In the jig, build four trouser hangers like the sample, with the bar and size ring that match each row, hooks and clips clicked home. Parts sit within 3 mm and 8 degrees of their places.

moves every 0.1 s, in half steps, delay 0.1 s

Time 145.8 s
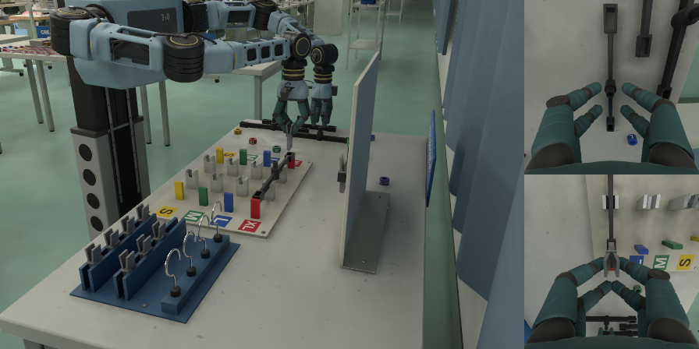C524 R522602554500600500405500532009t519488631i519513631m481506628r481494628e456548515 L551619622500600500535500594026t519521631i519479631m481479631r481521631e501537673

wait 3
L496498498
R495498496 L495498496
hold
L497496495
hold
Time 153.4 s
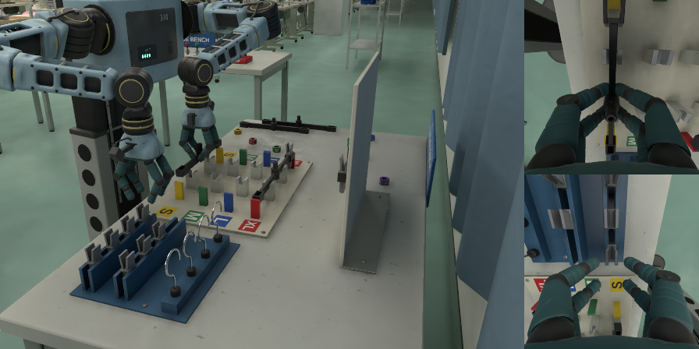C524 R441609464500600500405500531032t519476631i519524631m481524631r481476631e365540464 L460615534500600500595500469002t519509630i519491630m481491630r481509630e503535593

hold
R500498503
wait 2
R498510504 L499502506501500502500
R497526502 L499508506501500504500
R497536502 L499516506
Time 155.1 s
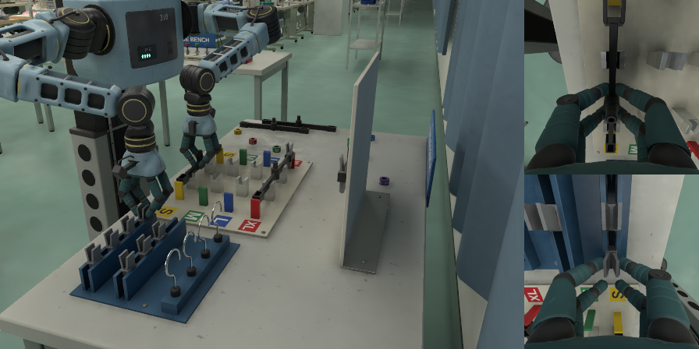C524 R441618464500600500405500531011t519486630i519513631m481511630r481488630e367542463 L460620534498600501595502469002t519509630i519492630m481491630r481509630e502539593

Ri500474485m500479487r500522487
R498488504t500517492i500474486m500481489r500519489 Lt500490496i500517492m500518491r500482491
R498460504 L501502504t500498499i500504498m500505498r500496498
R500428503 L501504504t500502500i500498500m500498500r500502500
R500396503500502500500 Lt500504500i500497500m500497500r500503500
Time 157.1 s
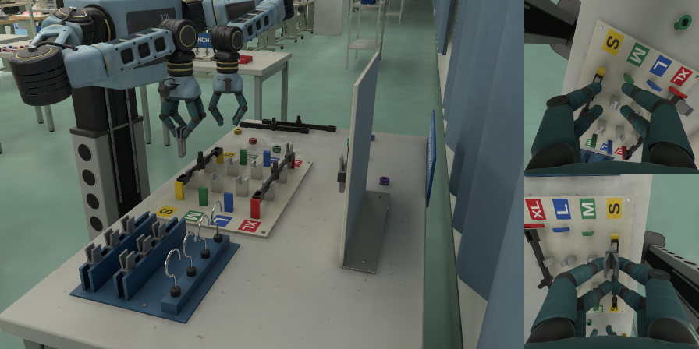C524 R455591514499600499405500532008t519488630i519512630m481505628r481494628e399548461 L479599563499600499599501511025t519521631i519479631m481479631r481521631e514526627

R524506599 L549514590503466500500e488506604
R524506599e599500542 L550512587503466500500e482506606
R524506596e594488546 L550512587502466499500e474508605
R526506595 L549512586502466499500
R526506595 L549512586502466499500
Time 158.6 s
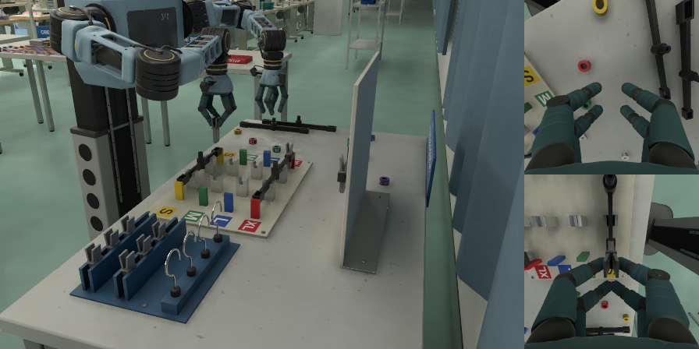C524 R470601564499600500405499532008t519488630i519512630m481505628r481494628e445554492 L510608622499600499562501578026t519521631i519479631m481479631r481521631e482539690

L508514615502462499500
L505522614502462499500
L504530603503462500500
L502540575503470500500
L500544544503480500500
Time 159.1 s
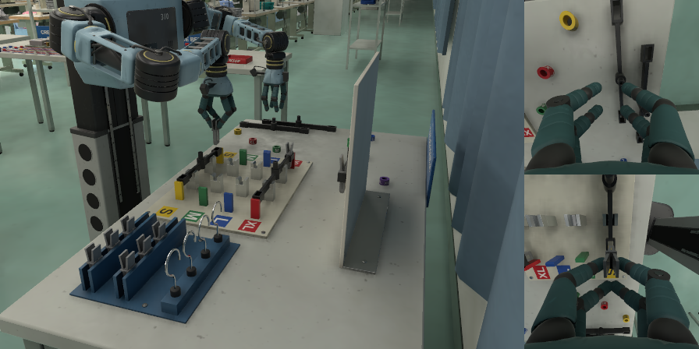C524 R470602564500600500405500532008t519488630i519512630m481505628r481494628e445554492 L513613646499600499538501592026t519521631i519479631m481479631r481521631e460545699

R499500498 L500534520502490499500
L499522506
hold
hold
hold
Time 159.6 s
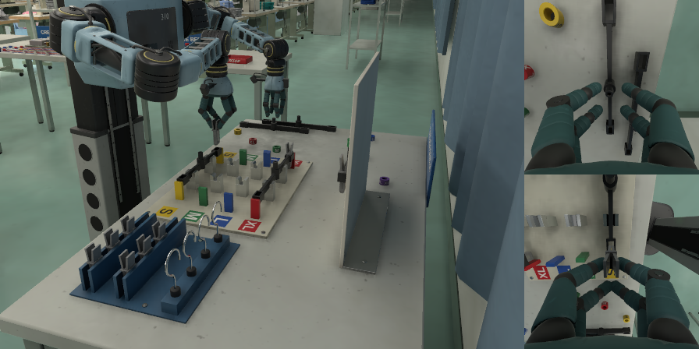C524 R470602564500600500405500532008t519488630i519512630m481505628r481494628e445554492 L513619649500600500532500595026t519521631i519479631m481479631r481521631e458545699

L497498500
hold
hold
R495500496 L496498498
L495498496
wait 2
L499498498
hold
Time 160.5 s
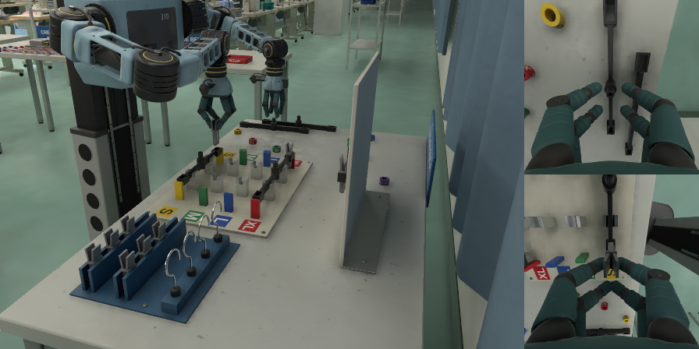C524 R470602564500600500405500532008t519488630i519512630m481505628r481494628e445554492 L513619649500600500532500595026t519521631i519479631m481479631r481521631e458545699

hold
R498504497500498500500 L496512498
R498510494 L496534498502498499500
R498516494502498499500 L495550496
R498518497 L496554498e531486495
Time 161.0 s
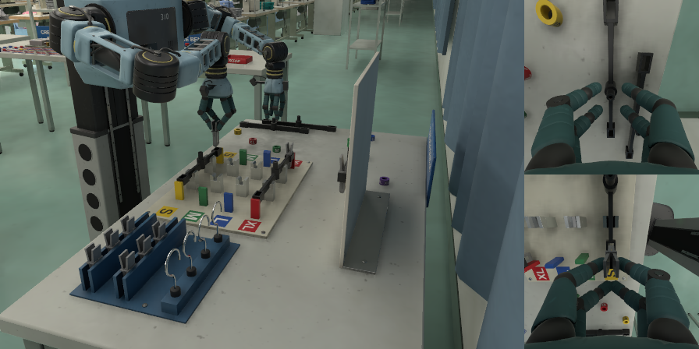C524 R470603563499600500405500531008t519488630i519512630m481505628r481494628e445555492 L513622649500600500532500595026t519521631i519479631m481479631r481521631e459544699

R497518500 L497544500e531480495
R497516500 L497532500i500502500m500501500r500499500
R497512500 L499520498t500496500i500506500m500505500r500495500
L496512498
L497506500t500496500i500506500m500505500r500495500
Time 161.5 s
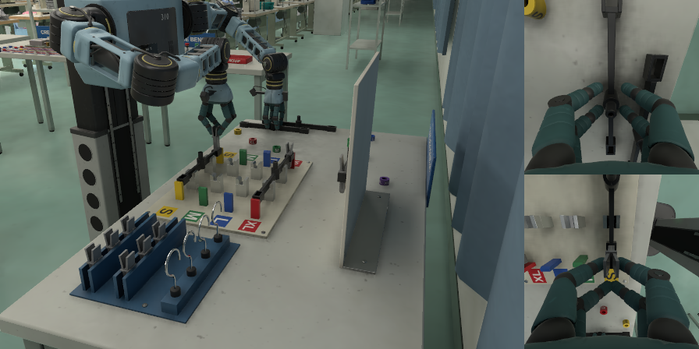C524 R470607563500600500405500531008t519488630i519512630m481505628r481494628e444556491 L513631649500600501531500595021t519519631i519482631m481482631r481518631e465542698

Lt500496500i500506500m500505500r500495500
Lt500496500i500506500m500505500r500495500
Lt500496500m500505500r500495500
Lt500496500m500504500r500496500
Lt500499499i500504498m500503499r500497499
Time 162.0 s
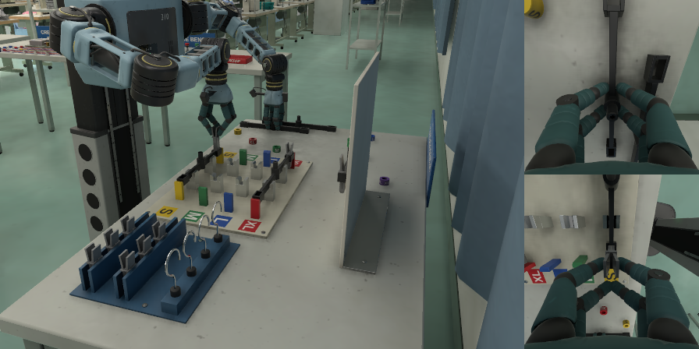C524 R470607563500600501405500531008t519488630i519512630m481505628r481494628e444556491 L513631649500600500531500595007t519513631i519489632m481489631r481512631e465542698

R499506498 L498492497t500493497i500514494m500512495r500488495
R499526498 L498470494500502500500t500487493i500523487m500521488r500478488
R496544498t500512495i500481491m500487493r500514493 L496448483500508500500t500483492i500526485m500526485r500474485
R496546498t500504499i500494498m500496498r500504498 L495438455500520500500t500484492r500475485
R496538498t500499500i500501500m500501500r500499500 L493444424500530500500m500524486
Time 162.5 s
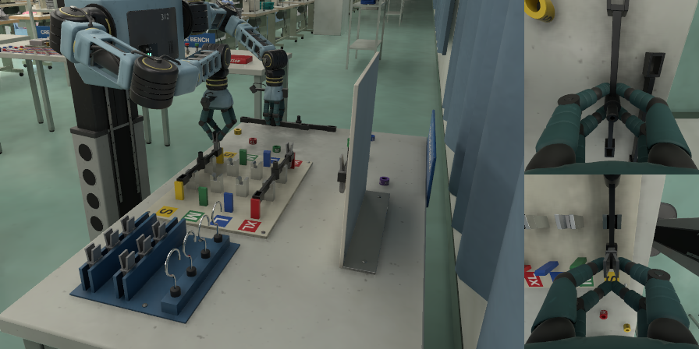C524 R470612563500600500405500531008t519487630i519512630m481505628r481494628e443558491 L512626647500600500534500594002t519511630i519492630m481491630r481509630e464541698

Rt500497500i500503500m500503500r500497500 L491456398500538500500
R498504497t500495499i500505499m500506500r500494500 L491468388500540500500
R497472495t500489500i500510500m500513502r500488502 L488474386500540500500
R495444486t500492501m500514503r500487503 L484478388500538500500
R491434460i500506501m500511502r500489502 L479480392498538501500
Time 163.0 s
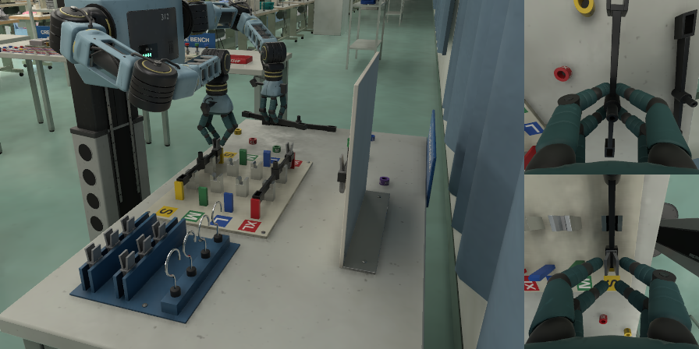C524 R470613563500600501405500531025t519479630i519520630m481514629r481485629e442559491 L511618626500600501558499581002t519511629i519492630m481491630r481509630e478540693

R488440432m500507501 L473482394498536501500
R487456409 L467482396498536501500e585486427
R486470397r500498500 L464482398499536498500e582484422
R484480391 L464482401499536498500e574484418
R483486390498500501500 L464482405498536501500e565486409
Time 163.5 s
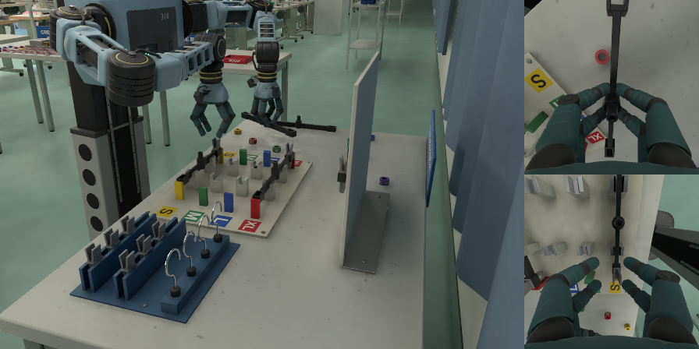C524 R468603547500600501405500531031t519476631i519524631m481523631r481477631e435553480 L505614603500600501578499563002t519511629i519492630m481491630r481509630e497537678

R483490390 L464482405498534501500e560484405
R483494390 L464482408498534501500
R482494385 L463482406498534501500
R481494381 L463482406498534501500
R481494374 L463484406498534501500
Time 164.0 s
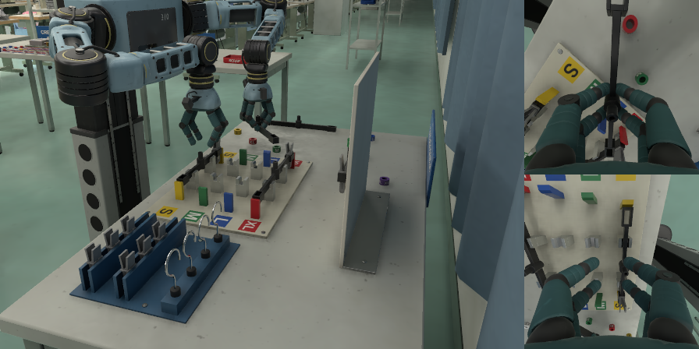C524 R464601523500600501405500531031t519476631i519524631m481523631r481476631e416549466 L497611583500600501591500541002t519511629i519492630m481491630r481509630e510534657

R482494368 L464484405499534498500
R482494365 L464482405499536498500
R480494362 L463482403497536500500e509492395
R479494360497500500500 L463482403498536501500e502492396
R479494360 L464482401498536501500e494494391
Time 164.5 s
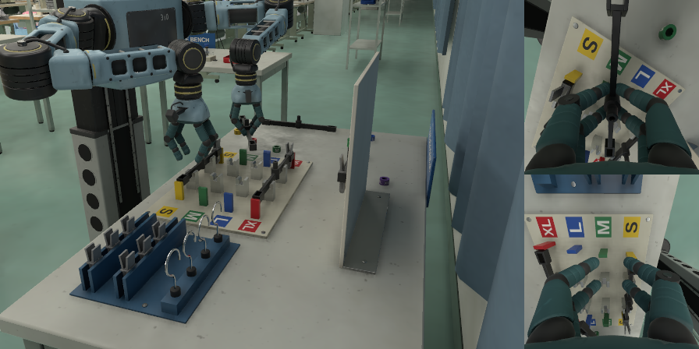C524 R460600494500600501405499531031t519476631i519524631m481523631r481476631e393545460 L490607563500600501599500516002t519510629i519492630m481491630r481509630e514533634

R480494362 L462484402498536501500
R480494362 L462488402498536501500
R480496362 L462494402497536500500
R482500365 L464502405497536500500
R483512377 L467518413497536500500
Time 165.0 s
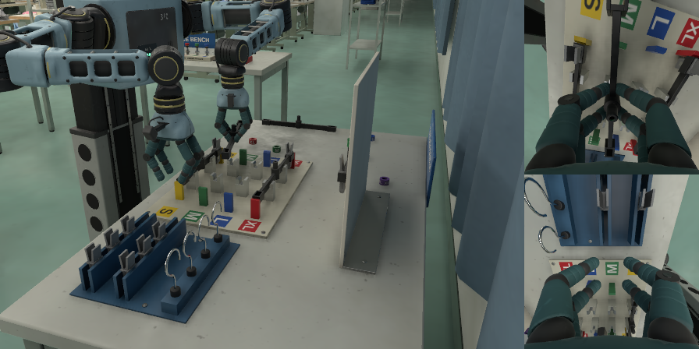C524 R456599464500600501405500531031t519476631i519524631m481523631r481476631e380542460 L482605541500600501599500489002t519510629i519492630m481491630r481509630e511533611

R487528396 L473532428497532500500
R490542431 L484546453497526500500
R495548462 L493550476497518500500
R498540487 L497540492
R500524500 L498526501
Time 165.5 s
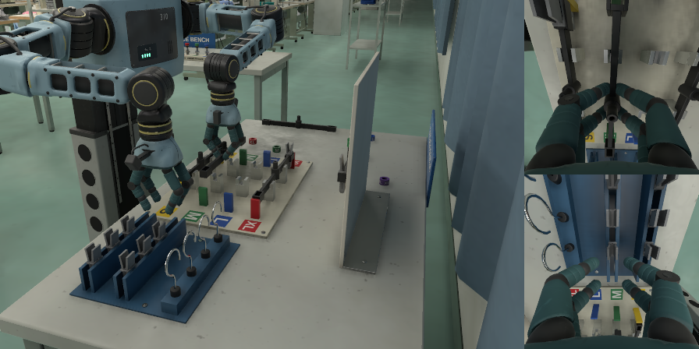C524 R453606445500600501405500531031t519476631i519524631m481523631r481476631e379542461 L477613528500600501595501469002t519510629i519492630m481491630r481509630e505538597

R500510503
hold
L500500503
hold
hold
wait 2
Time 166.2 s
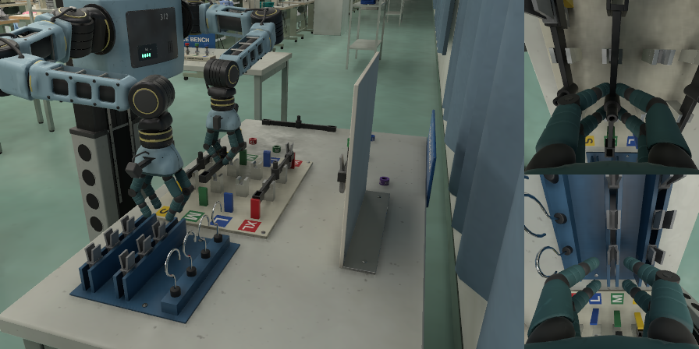C524 R454609445500600500405500531031t519476631i519524631m481523631r481476631e379543461 L477615528500600500595500469002t519510629i519492630m481491630r481509630e505540597

R501498504 L501500504
R502498506
hold
L501498504
hold
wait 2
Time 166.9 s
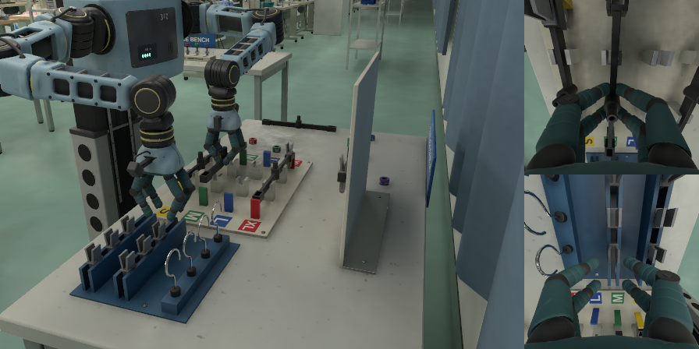C524 R454609446500600500405500531031t519476631i519524631m481523631r481476631e379543461 L477615529500600500595500469002t519510629i519492630m481491630r481509630e505540597

R495514503 L498504504500498500500
R491530504498502501500 L496508505500494500500
R492538503 L496516505
R495536503 L498520504
R498528504 L500520503
R498522504t500506500i500494500m500495500r500505500 L500516503
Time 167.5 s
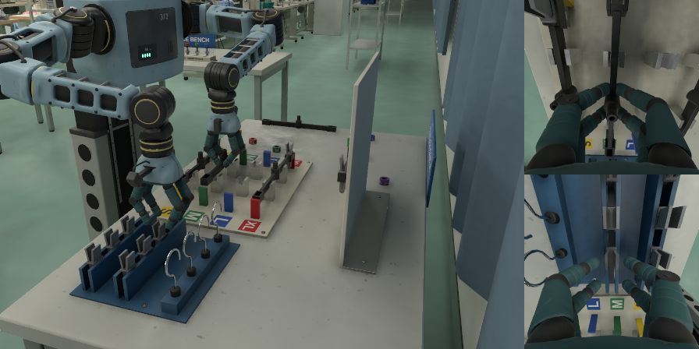C524 R453614446499600500405500532031t519476631i519524631m481523631r481476631e379545461 L477618529500600500596500471002t519510629i519492630m481491630r481509630e505541597

R500514503t500512500i500488500m500489500r500511500 L500510503
R500508503t500508500i500492500m500492500r500509500
R500504503t500505498i500492497m500492498r500508498
Rt500503500i500496500m500497500r500503500 Lt500486493i500524486m500525485
Rt500505499i500492498m500493498r500507498
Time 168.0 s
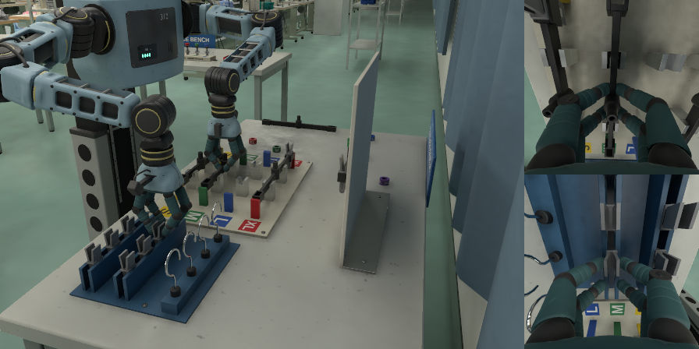C524 R453618446499600500405500532013t519486631i519515631m481514630r481486630e380546461 L477620529500600500596500471002t519510629i519492630m481491630r481509630e505542597

Rt500512495i500482492m500484493r500516493
Rt500518491i500473485m500476487r500524487
Rm500481489
R500480503t500517492i500473485m500482490 L498500504t500493497i500513494m500513494r500487494
R500450503 L498504504t500500501i500500501m500501500r500501500
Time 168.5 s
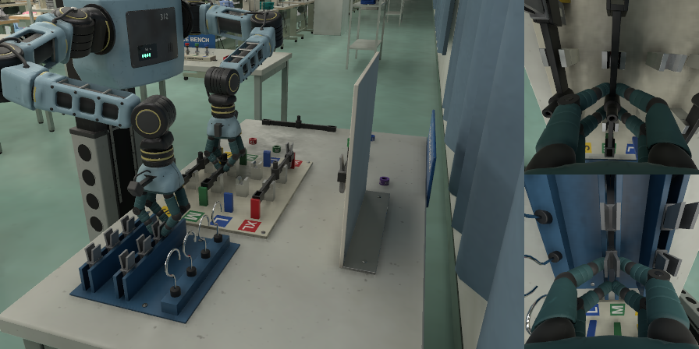C524 R453618446499600500405500532008t519488630i519513630m481505627r481495627e380546461 L477620529500600500596500471002t519511629i519492630m481491630r481509630e505542597

R500416503 Lt500502500i500498500m500498500r500502500
R500388503 Lt500504500i500496500m500496500r500504500
R500378507 L500482503t500507500i500490499m500491500r500507500
R501386512e502472496 L500452503t500508500i500490499m500491500r500508500
R506408533 L500420503t500504501i500492500
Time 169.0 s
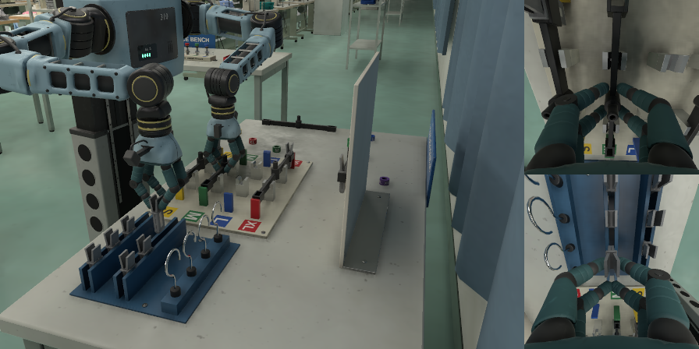C524 R453601446500600499405500532008t519488630i519512630m481505627r481495627e378542461 L477620529500600500596500471012t519515630i519488631m481487631r481514630e505542597

R515438563 L501398504500498500500m500497500
R526466595 L507398520501490502500
R532486617 L519416543501482502500
R536498629 L530442570500474500500
R538504635 L538468588500470500500
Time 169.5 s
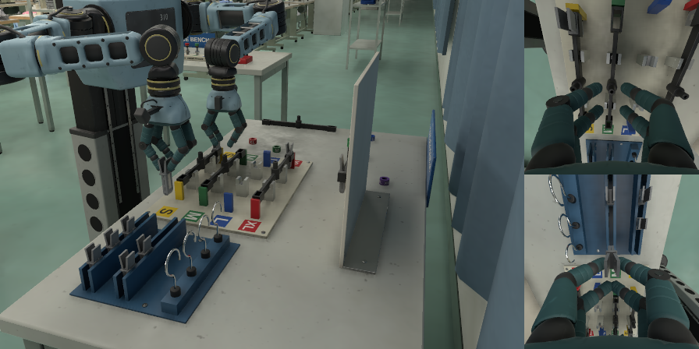C524 R457589459500600499405500532008t519488630i519512630m481505627r481495627e381539460 L478602532500600500597500476023t519520631i519480631m481480631r481520631e508534602

R538506635 L541486599500466500500t500502500i500499500m500499500r500501500e527482593
R538508635 L543498602503466500500e522486597
R538508635 L543504602503466500500t500501500
R535508635 L543508602503466500500
R536508634 L543512605501466502500
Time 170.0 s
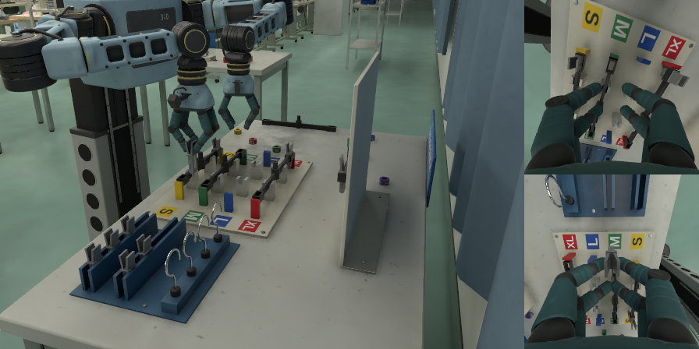C524 R466590488499600499405500532008t519488630i519512630m481505627r481495627e395542460 L487598551500600500600500499026t519521631i519479631m481480631r481521631e514530622

R536508634 L542512603501466502500
R534508630e600508534 L542514603502468499500
R533506626 L542512600502468499500
R533506622 L541512599502468499500
R532506617 L540512597503468500500
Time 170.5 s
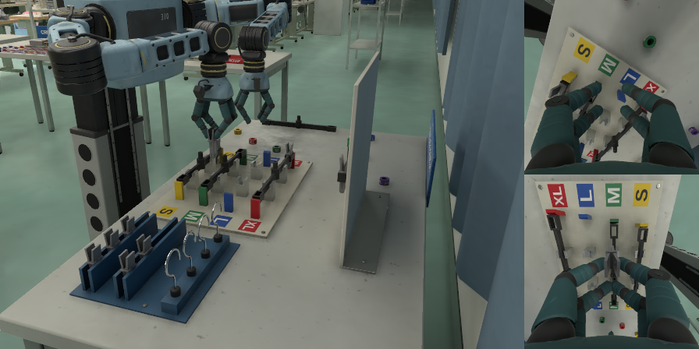C524 R474592515499600499405500532008t519488630i519512630m481505627r481495627e417544466 L497600572500600499597500523026t519521631i519479631m481479631r481521631e513531646

R531508616 L541512599503468500500
R530508614 L541512599502466499500
R529506612 L542512600502466499500
R527506611 L542512600502466499500
R527510606 L544512603502466499500
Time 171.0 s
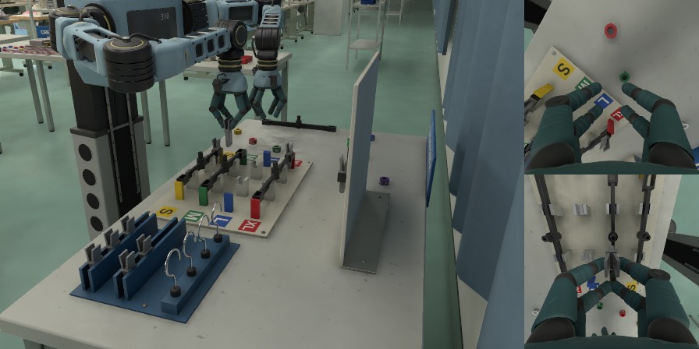C524 R482594540499600499405499532008t519488630i519512630m481505627r481495627e437546480 L507603593500600500589500546026t519521631i519479631m481479631r481521631e504534668

R526516599 L546512610502464499500
R520528579 L548514616502462499500
R513538552 L550514619502460499500
R506540525 L551514623502458499500
R501528509 L551514623502458499500
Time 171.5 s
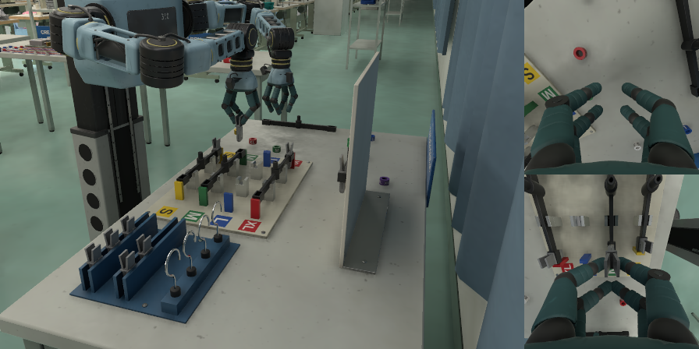C524 R487598559499600499405499532008t519488630i519512630m481505627r481495627e448548495 L518606617500600499573501568026t519521631i519479631m481479631r481521631e488537686

R498516501 L554514624502458499500e434514535
R497508500 L555514625502458499500e445516527
L553516622502458499500
L548522613502460499500
L539532590502466499500
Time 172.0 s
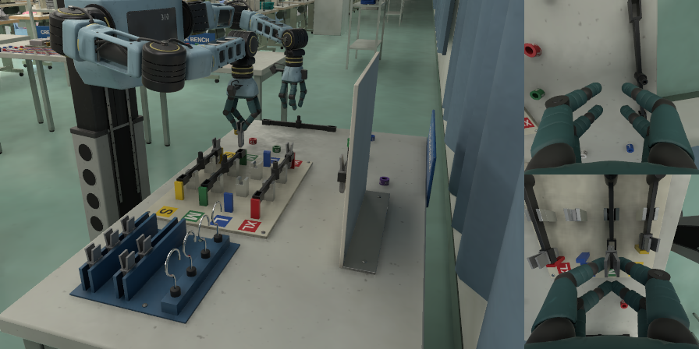C524 R488603561499600499405500532008t519488630i519512630m481505627r481495627e448550496 L530610643500600499549501587026t519521631i519479631m481479631r481521631e474540694

L526542560502476499500
L514540530502486499500
L505530511
L501516502
hold
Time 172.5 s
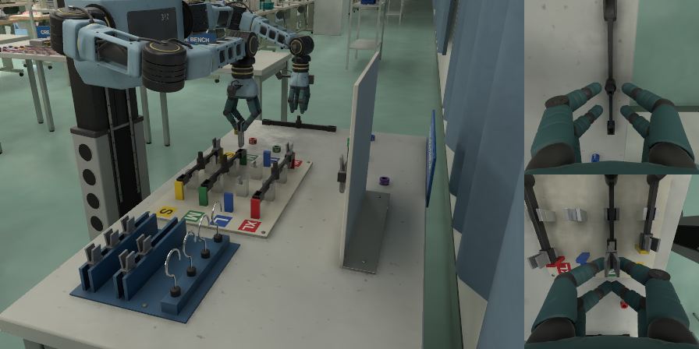C524 R488603561499600499405500532008t519488630i519512630m481505627r481495627e448550496 L536618656499600500533500594026t519521631i519479631m481479631r481521631e473540695

hold
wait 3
R496500498 L496498498
R497500495 L497498495
hold
hold
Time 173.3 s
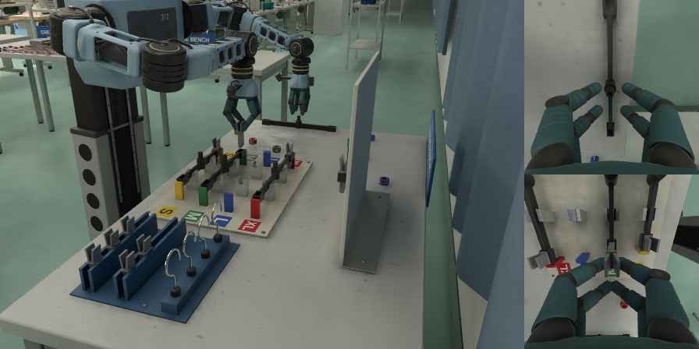C524 R488603561499600499405500532008t519488630i519512630m481505627r481495627e448550495 L536619656500600500533500594026t519521631i519479631m481479631r481521631e474540695

R496500498 L496498498
hold
hold
R497504500501500502500 L497522500502498499500
R496510498502500503500 L496544498
R496514498 L496556498
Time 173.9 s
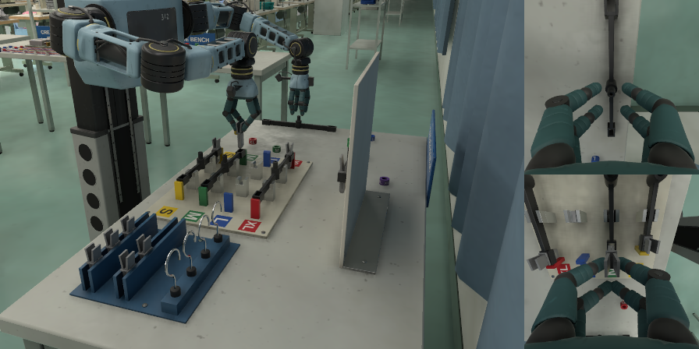C524 R488603560499600499405499532008t519488630i519512630m481505627r481495627e448550495 L535620655500600500533500594026t519521631i519479631m481479631r481521631e474540694

R496516498 L497554500
R497518500 L498540501
R497516500 L497528500t500495500i500504500m500504500r500496500
R497512500 L497516500
L497510500t500495500i500504500m500504500
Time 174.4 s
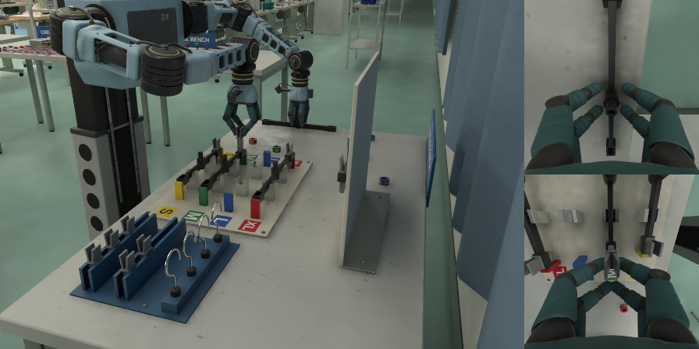C524 R487607560498600500405498532008t519488630i519512630m481505627r481495627e447552495 L535630655500600501532499595024t519520631i519480631m481480631r481520631e478540693

Lt500495500i500504500m500504500r500496500
Lt500495500i500504500m500504500
R497498500 Lt500495500i500504500m500504500r500496500
Li500504500m500504500r500496500
Lt500498500i500504500m500504500
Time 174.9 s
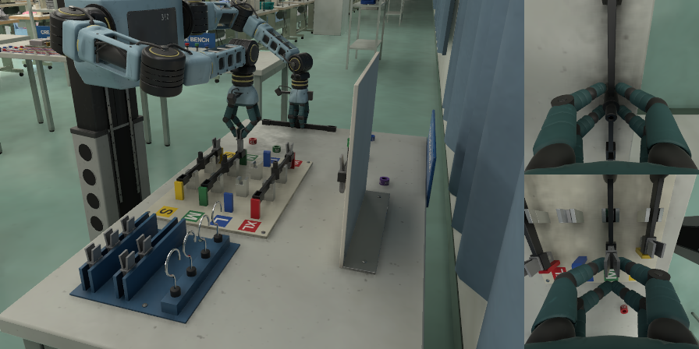C524 R487607560498600500405498532008t519488630i519512630m481505627r481495627e447552495 L535632655500600501532499595010t519512631i519486631m481486631r481515631e479540692

Li500504500r500496500
R497512500 L496480498t500496498i500504498m500505498r500496498
R497534500 L496452498t500489495i500514493m500514493r500486494
R497546500t500508497i500485494m500491496r500509496 L493426483500508500500t500483491i500523487m500523487r500478488
R496544498t500501500i500501500m500501500r500501500 L485416459500518500500t500483491i500524486m500523486r500477487
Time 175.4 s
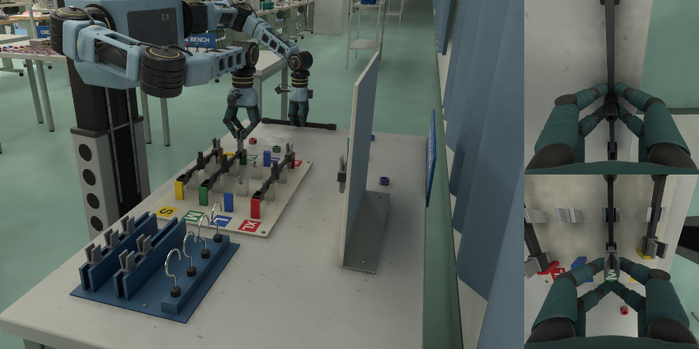C524 R488610560498600500405498532008t519488630i519512630m481505627r481495627e447553495 L535629655500600501533499595004t519509630i519489630m481490630r481510630e477540693

R496530498t500498500i500502500m500502500r500498500 L477422426500530500500i500524486m500523487
R496516498t500496500i500504500m500504500r500496500 L468438397500538500500
R497490500t500490500i500509500m500511501r500489501 L463452379501542502500i500524486
R497456500t500489500i500509500m500513502r500487502 L459464370500542503500
R494432487t500493500m500512502r500488502 L456470367498542501500
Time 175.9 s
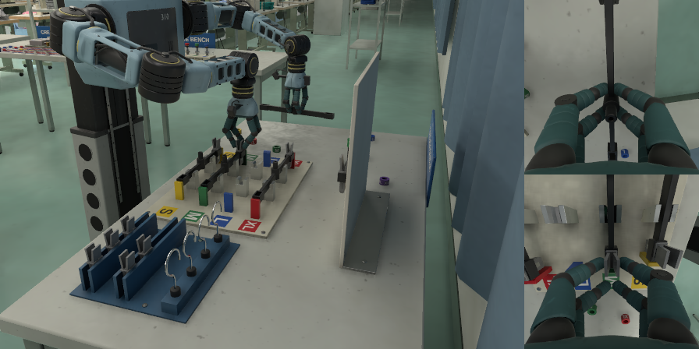C524 R487614560498600500405498532023t519481630i519520631m481513629r481487629e447555496 L530613637501600501554499584002t519508630i519490630m481491630r481509629e481539691

R484424467t500498501i500503500m500508502r500492502e501478487 L456476367498542501500e575486447
R472436444t500500501r500495501e474470447 L456478367498542501500
R460454420m500503501r500497501 L459478370500542500500
R454472405 L458478373500540500500
R452484399 L459480377498538501500
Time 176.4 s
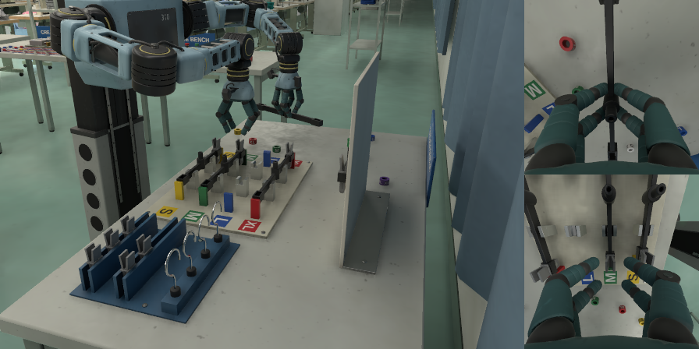C524 R484602552498600500405498532032t519476631i519524631m481523631r481477631e443550488 L522609611500600501575499566002t519508630i519490630m481491630r481509629e495536680

R451490400 L461480380498538501500
R451496400 L462482385498536501500
R451500400 L463482386497536500500
R451502397 L464482388497534500500
R452502399 L465482390497534500500
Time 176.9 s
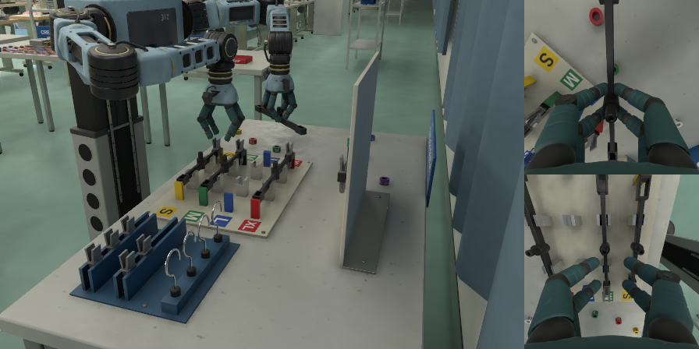C524 R474600531498600501405498532032t519476631i519524631m481523631r481477631e426548472 L514605586500600501590499543002t519508630i519490630m481491630r481509629e509532660

R451500400499500498500 L464482391498534501500
R451500400 L464484391498536501500
R451500400 L464484391498536501500
R450502396 L465486392499534498500e505492390
R449502394 L465488392499534498500e498496391
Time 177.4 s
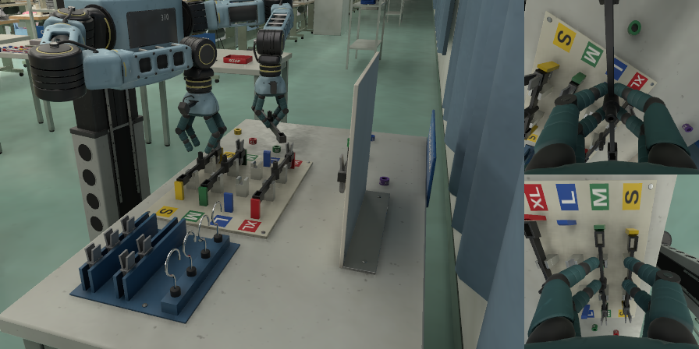C524 R464600510500600501405499532032t519476631i519524631m481523631r481477631e404546462 L506601562500600501598500518002t519508630i519490630m481491630r481509629e514531637

R447502391 L466492394499534498500e490496389
R445502385 L466496394498534501500
R442502381 L467504396498534501500
R442500377497500500500 L468514400497532500500
R441500375 L472530409497532500500
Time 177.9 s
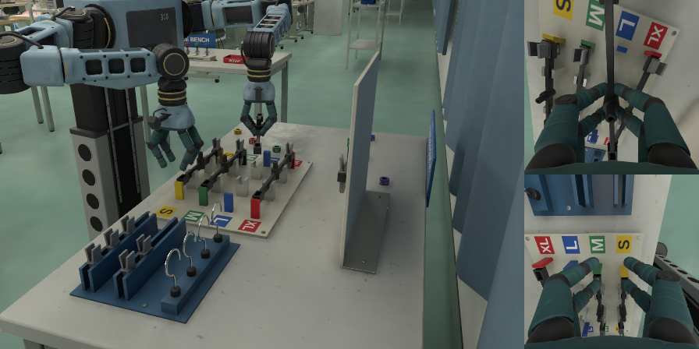C524 R452601485499600501405499532032t519476631i519524631m481523631r481477631e380542460 L499600539500600501600500493002t519508630i519490630m481491630r481509629e512531613

R441500375 L476548421497530500500
R442504381 L484560443497528500500
R448510390 L491566467497522500500
R457522413 L498556487499514498500
R472536444 L502538499
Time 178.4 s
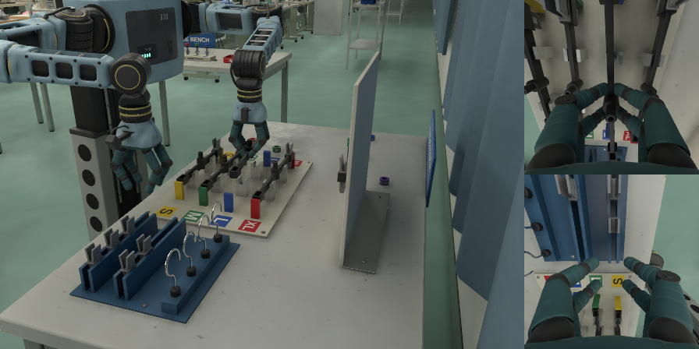C524 R440602459500600501405500532032t519476631i519524631m481523631r481477631e364538464 L493610523499600501596501471002t519508630i519490630m481491630r481509629e505538597

R485538472 L501520502
R493530490
R496516498499500498500 L500502503497500500500
hold
hold
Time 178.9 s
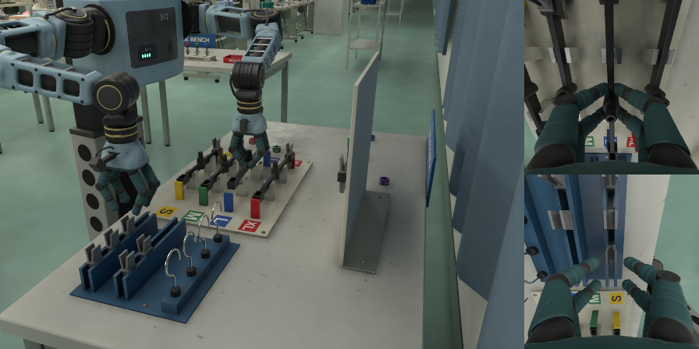C524 R436609451500600500405500532032t519476631i519524631m481523631r481477631e362538465 L494615522500600501595500469002t519508630i519490630m481491630r481509629e504540596

hold
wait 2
R501498504 L501500504
R502498506 L501500509
hold
hold
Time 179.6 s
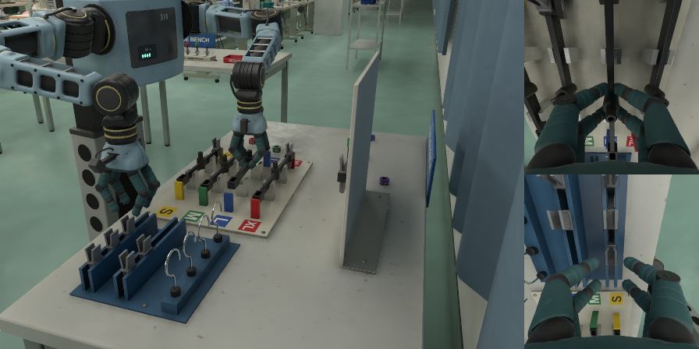C524 R436609451500600500405500532032t519476631i519524631m481523631r481477631e362538465 L494616523500600500595500469002t519508630i519490630m481491630r481509629e505541596

hold
R500498503
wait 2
R500512503 L497502502500504500500
R501528504498502501500 L497506502498506501500i500525485
R499536506 L497512502498506501500
R498534504 L500518503
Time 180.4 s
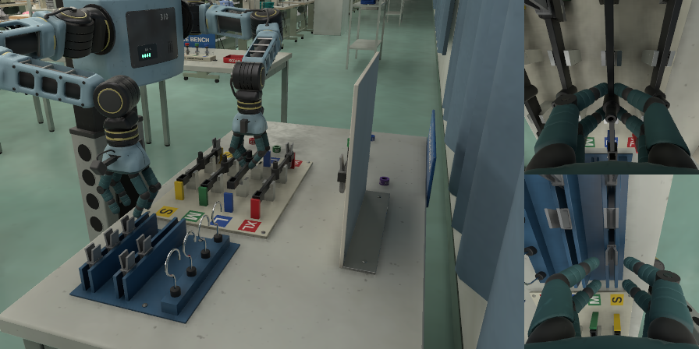C524 R436611452500600500405500532032t519476631i519524631m481523631r481477631e363538465 L494616523500600500594500467002t519508630i519490630m481491630r481509629e505541597

R497528502 L500520503
R498522501t500504500i500497500m500497500r500503500 L498518504
R500516503t500510500i500491500m500491500r500509500 L498512504
R500510503t500505498i500493498m500493498r500507498
Rt500503500i500498500m500498500r500502500
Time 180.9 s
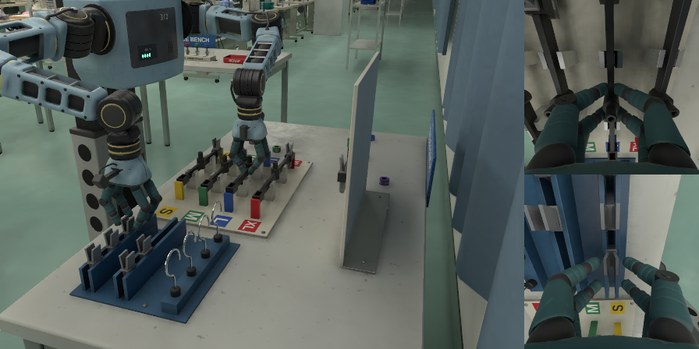C524 R436617452500600500405500532025t519480631i519521631m481521631r481479631e364540464 L494620523500600500594500466002t519508630i519490630m481491630r481509629e504543596

Rt500505500i500496500m500496500r500504500
Rt500503501i500497501m500497501r500503501
Rt500504500
Rt500501500i500498500
Rt500508497i500489496m500489496r500511496
